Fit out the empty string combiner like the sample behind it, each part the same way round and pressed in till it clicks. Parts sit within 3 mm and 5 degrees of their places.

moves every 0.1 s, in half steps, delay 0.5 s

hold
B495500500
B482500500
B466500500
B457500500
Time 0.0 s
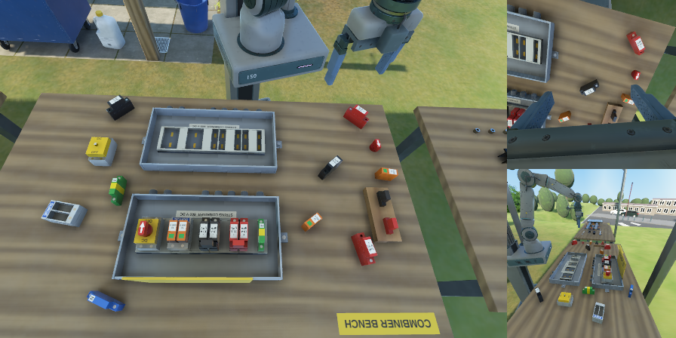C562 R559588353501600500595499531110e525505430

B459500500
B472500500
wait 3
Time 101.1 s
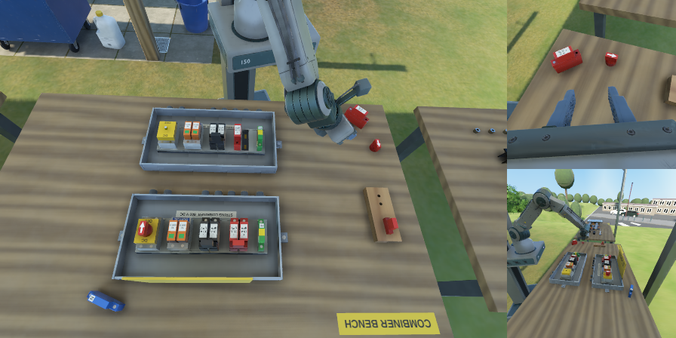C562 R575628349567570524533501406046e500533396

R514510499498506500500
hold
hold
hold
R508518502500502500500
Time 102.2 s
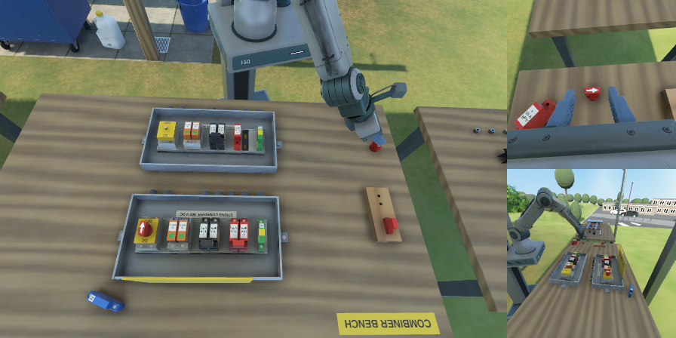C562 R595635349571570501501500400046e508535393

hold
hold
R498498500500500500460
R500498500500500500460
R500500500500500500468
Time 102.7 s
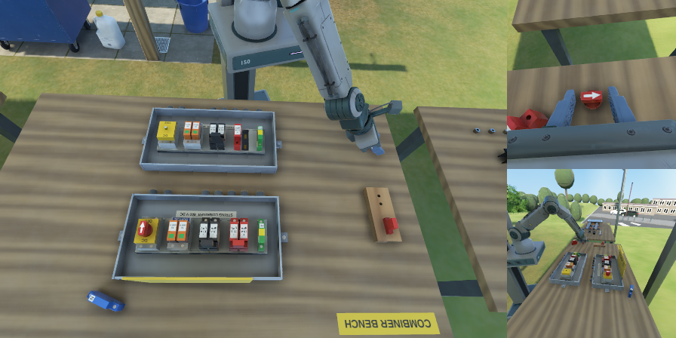C562 R601647349572570500500500400046e509544386

hold
hold
hold
R494486500500504500500
R484472499500510500500
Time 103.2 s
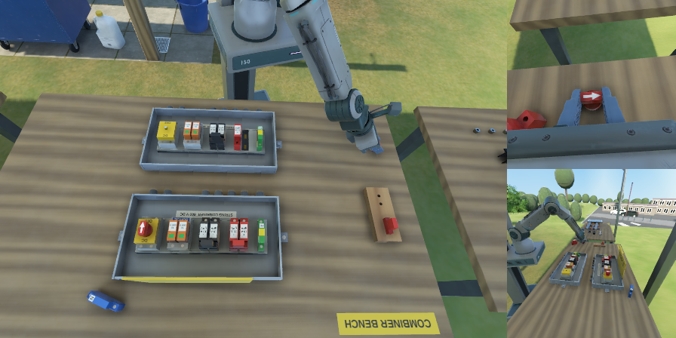C562 R601647349572570500500500400028e509544386

R464462495500522500500
R442462492500536500500
R424464491500548500500
R414468492500552500500
R410474492500554500500e355530516
R408476490502556500500e361544518
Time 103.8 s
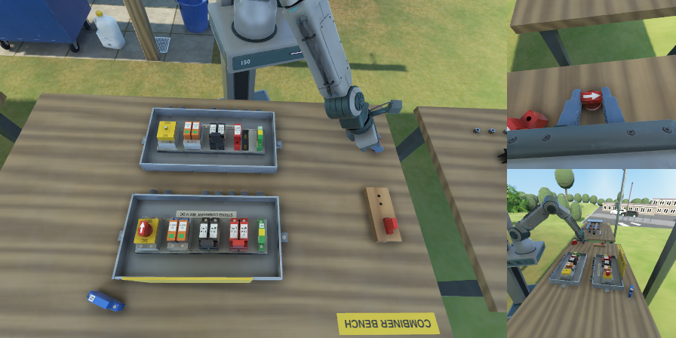C562 R599644349572570496495500400028e506540389

R407474488500556500500e383540525
R406476490500556500500e409526532
R406476492498556500500
R406478492500556500500
R404482494500556500500
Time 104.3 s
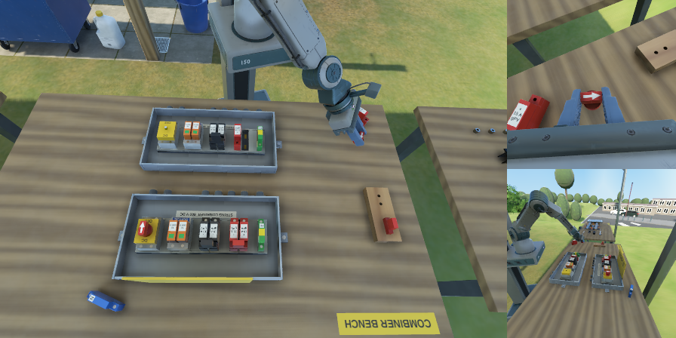C562 R579636347563570467453501412028e475542395

R404484494500556500500
R402484494500558502500
R402484496500558502500e491476530
R402484498500556502500e493476530
R402484498500556500500e497476528
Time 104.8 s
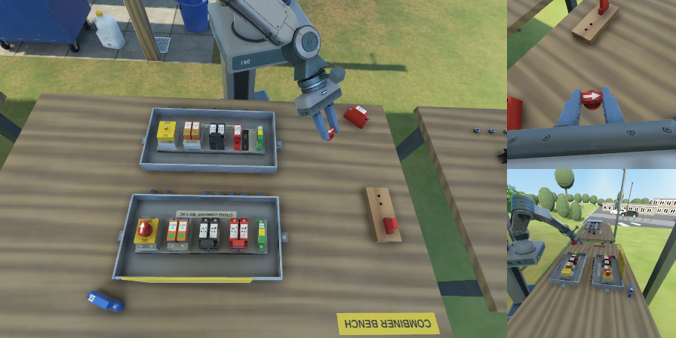C562 R554630345540570441417501445028e458544405

R402486498500556500500e501474526
R402488500502556500500e503478524
R400488500502556500500e505480522
R400488502500556502500e507482518
R402490502500558502500e506486512
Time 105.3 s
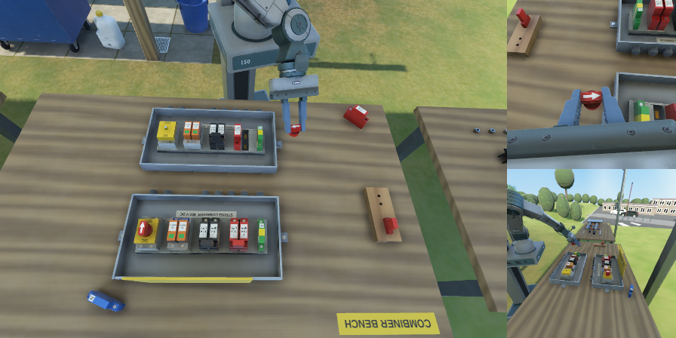C562 R529626344507570429400501491028e455538413

R402492504500558500500e504490510
R402492504500556500500e502492508
R402492508500556502500e500496504
R404496508502556502500e498502500
R406498508500556500500e498506498
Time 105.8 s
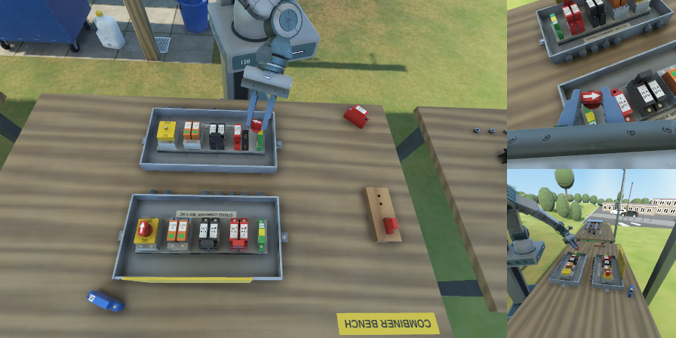C562 R504623344472571435408501540028e455534419

R406500508500556500500e494508494
R406502508500556500500e492514490
R406506508500556500500e489520486
R410512510500554502500e487524485
R422518509500548502500e487528481
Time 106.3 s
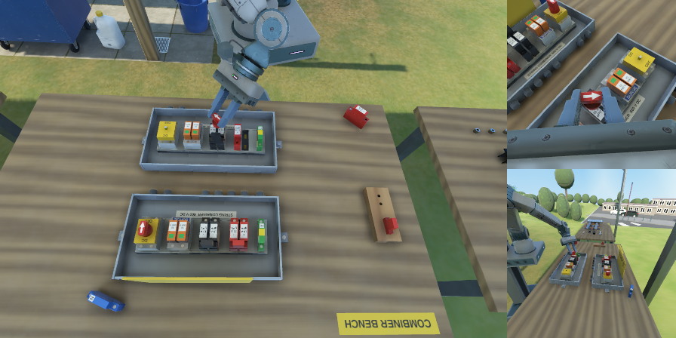C562 R479621346444571457439500579028e455533420

R438526507500540500500e487530481
R460528504500526500500e489526482
R480526503500512500500e491522486
R494516502
hold
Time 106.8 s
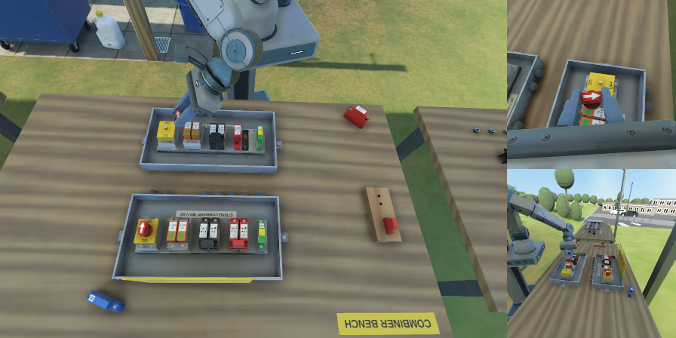C562 R456623349431571488483500599028e451538417

R500500500500500500500
hold
hold
R500502502500500502500
R500506502500502504500
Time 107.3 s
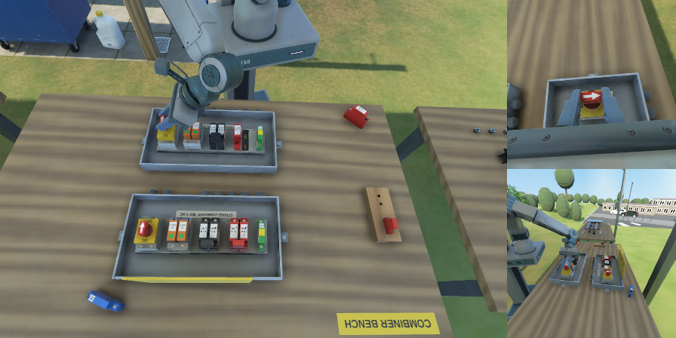C562 R448629349430571500500500600028e449543414

R500508500
R500510500
R500512500
R500514500
R502512500
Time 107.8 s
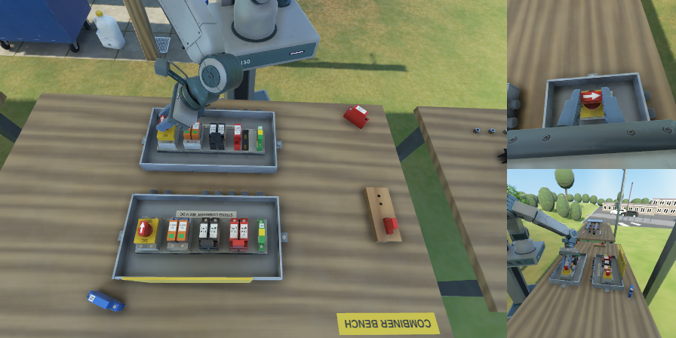C562 R448629350429571500500500600028e450543414

R502512500
R500514500
R500518500
R500524500
R500528500
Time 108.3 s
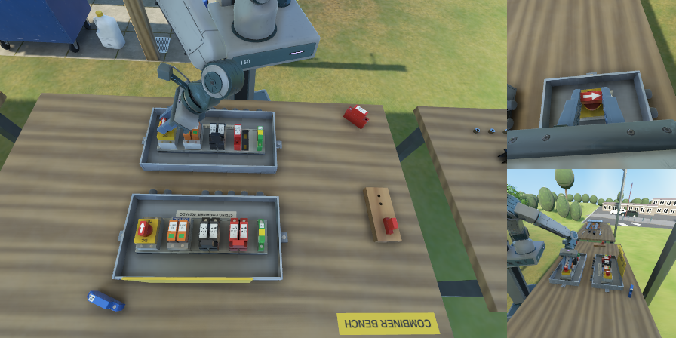C562 R448632350429570501501500600028e450545412

R500532500
R500502498500500498500
hold
hold
hold
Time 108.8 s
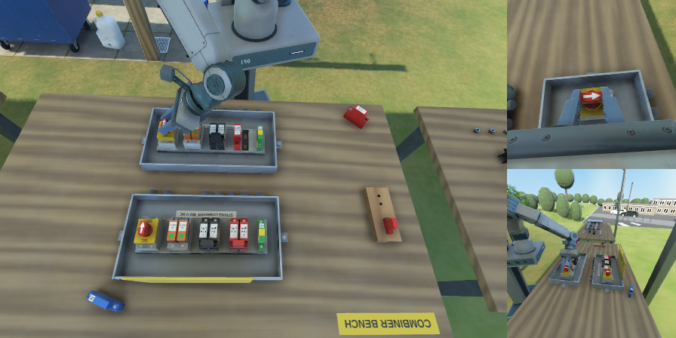C562 R448632350427569501501500600028e450545411

hold
hold
R500500500500500500500
hold
hold
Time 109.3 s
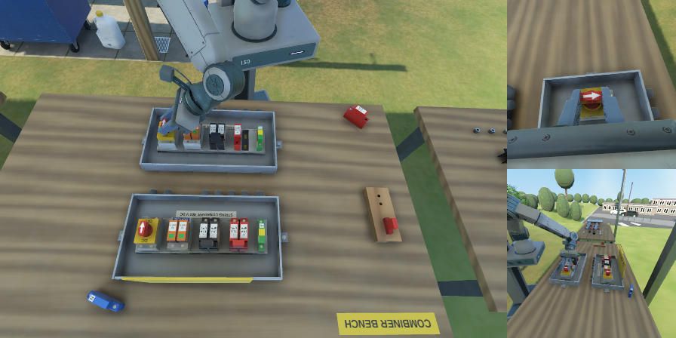C562 R448632350428569501501500600028e450544412

hold
R500500500500500500510
R500500500500500500509
hold
R500500500
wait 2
R506486500500500498500
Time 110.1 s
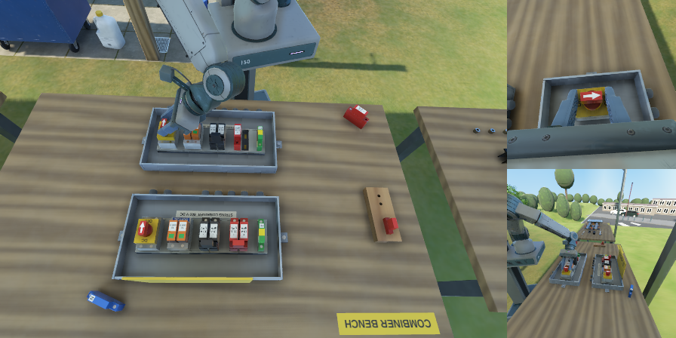C562 R448632350428569501501500600037e450544412

R514470499
R526464503500498498500
R540470506500494500500
R569480513500490500500e522482497
R595484518500486500523e530484489
R615490523500482500500e539484480
R623492525500480502500e549486474
R625496527500480502500e555490468
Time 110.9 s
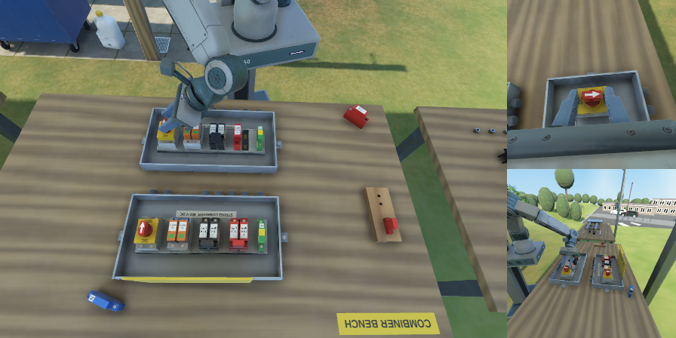C562 R452627350429570500500500600037e453540413

R625498527500482500500e559494464
R625498527500482500500e562498459
R627500527500480500500e566504457
R627502527502480500500e580498461
R625500527500480500500e599486472
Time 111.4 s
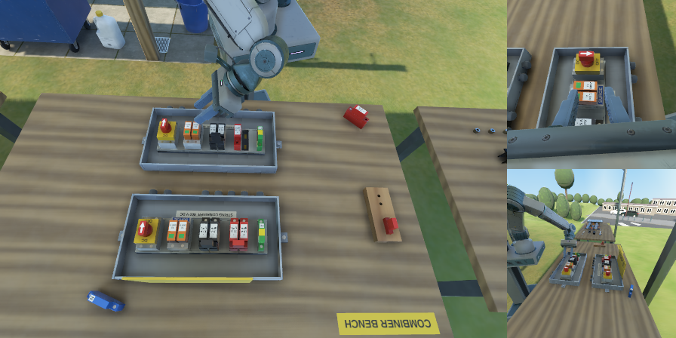C562 R478624355429569489485500599059e464536408

R627500527500480500500
R627502527500480500500e609488483
R625504525500480500500e607496484
R627504525500480500500e612496491
R627504527500480500500e610502495
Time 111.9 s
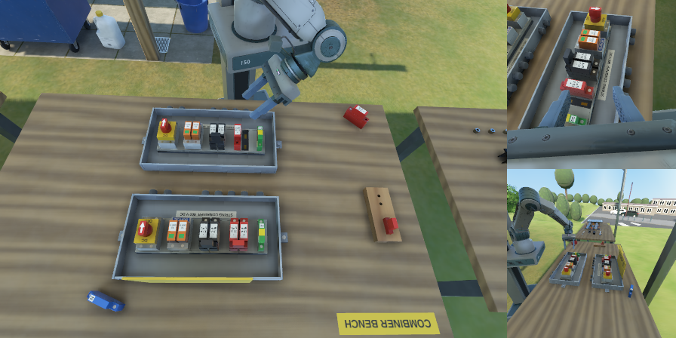C562 R510624362431569477468500595060e483535398

R627504527500480500500e606510500
R627506527500478500500e608510510
R625508525500478500500
R627508525500478500500e607514520
R623510525500480500500e601520520
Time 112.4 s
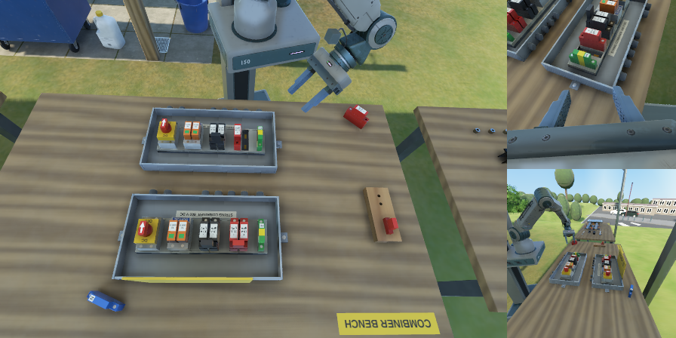C562 R543624369436568465452500588060e512533395

R611508521498482500500e587526516
R591510516498484500500e566532507
R562514507500488500500
R538512504500492500500
R518508501
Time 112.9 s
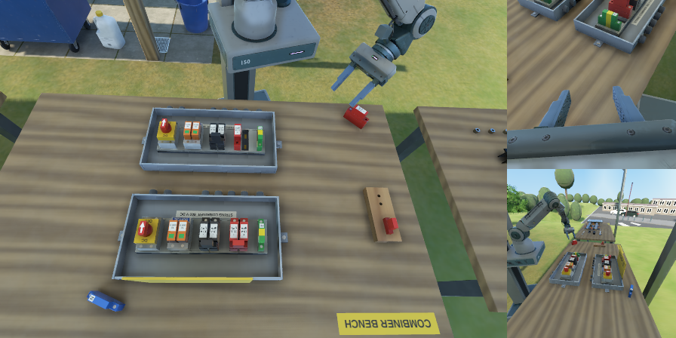C562 R575626375443568454437499577060e539537398

hold
hold
hold
hold
hold
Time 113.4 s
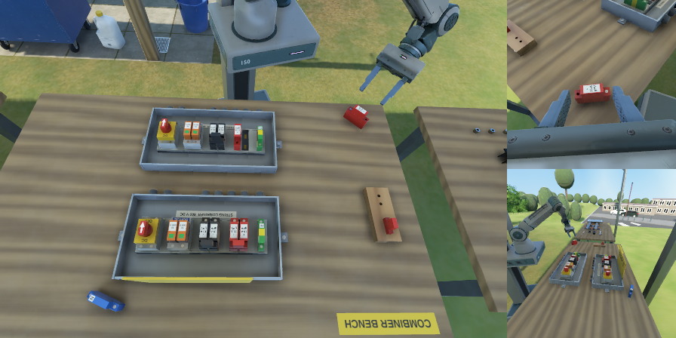C562 R593629378448567447429499570060e550543399

R490512494
R482524489
R475540483
R475546479502498500500
R479540481
R485528487
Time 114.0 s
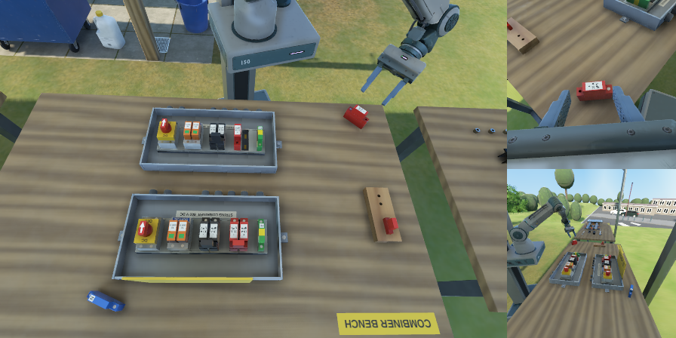C562 R593630378448567447429500570060e550543399

R494512494
R498504498
hold
R500500500500500500460
R500500500500500500460e498504496
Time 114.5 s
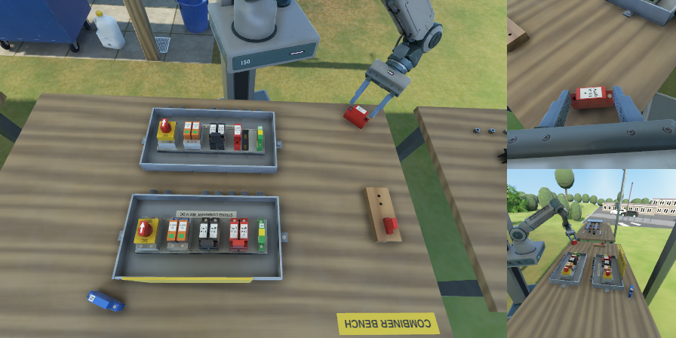C562 R588639374448567447428499570060e548547395

R500500500500500500460e496504496
R498500500500500500490e498502496
R500500500498500500490
R500500500498500500490
R500500500500500500500
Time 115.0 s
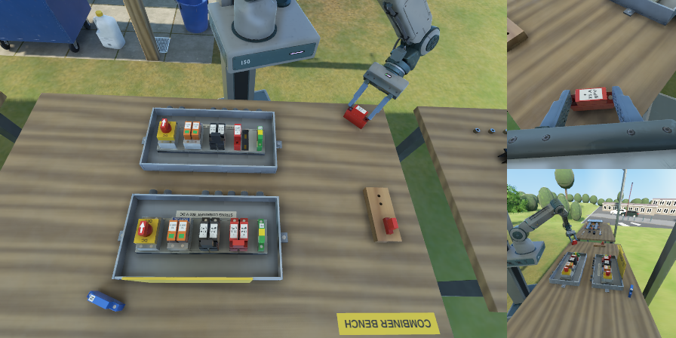C562 R587640373448567447428499569041e548547395

hold
hold
hold
hold
R494484498500502500500
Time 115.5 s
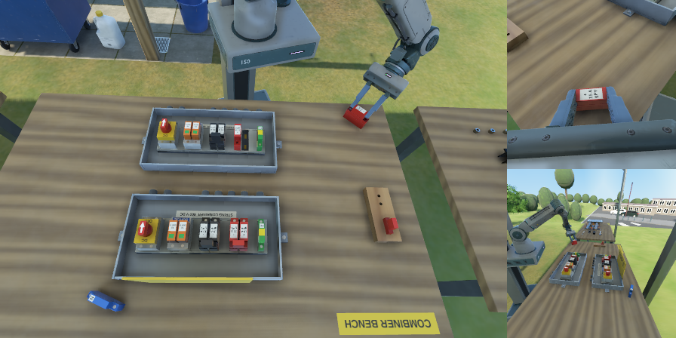C562 R587640373448567447428499570041e548548394

R484468495500504500500
R455452488500512498500
R429446479500520500500e438456507
R405444472500526500500e424454507
R393450468500528500500e420454509
R385454469500530500500e420454513
R383460469500532502500e425462515
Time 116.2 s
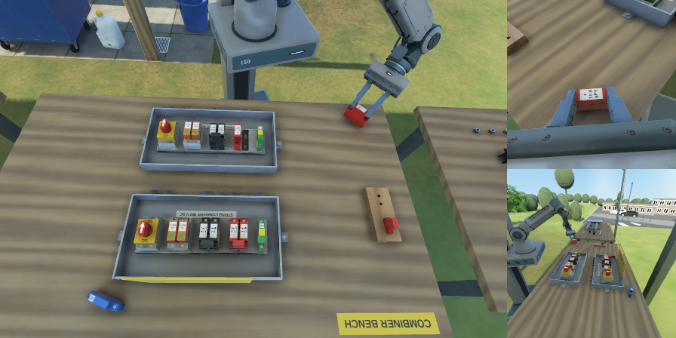C562 R585636373447567448429499571041e544543395

R385466467500532502500e429468515
R385472467500532500500e431474517
R383478467500532500500e435478515
R381484467500532500500e438484513
R380492465498532502500e442492506
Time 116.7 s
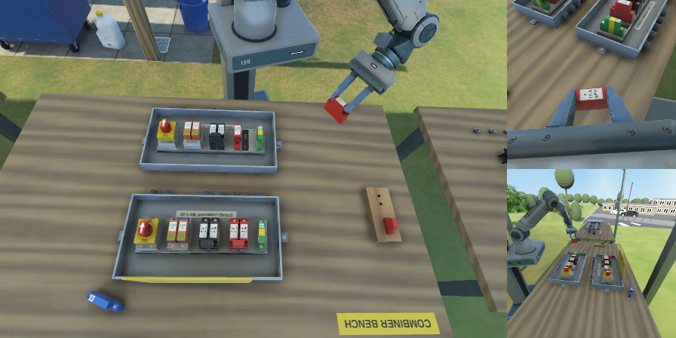C562 R560623365437568462448500585041e523532398

R383504467498532502500e446502500
R387522469500532500500e452514490
R397538470500528500500e457524480
R423556477500522500500e467534469
R451564486500514500500e479538465
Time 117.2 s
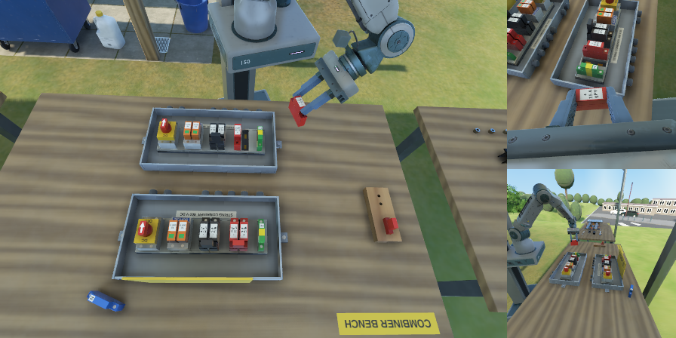C562 R530617357429568481474499597041e507526402

R478554493
R490538498
R498518500
hold
R502500500
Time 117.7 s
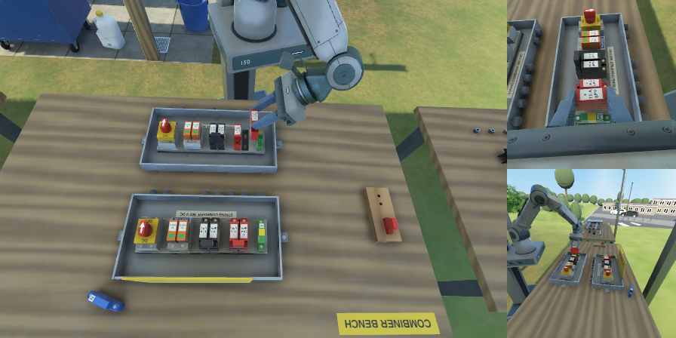C562 R505626350426567499499499600041e497533396

hold
hold
hold
R498500502
R494502504500502502500
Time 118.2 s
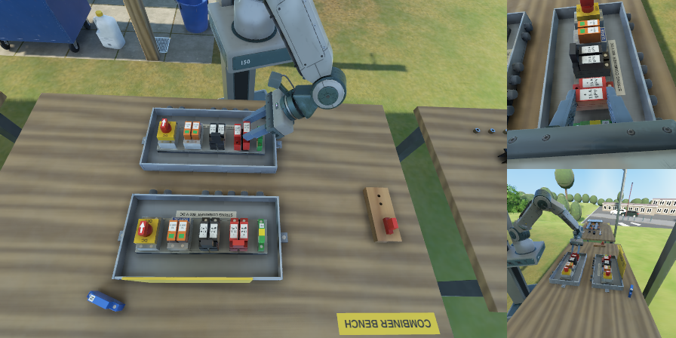C562 R503633349426567500500499600041e497536394

R494506504
R498510502
R500512500
R500512500
R500512500
R500512500
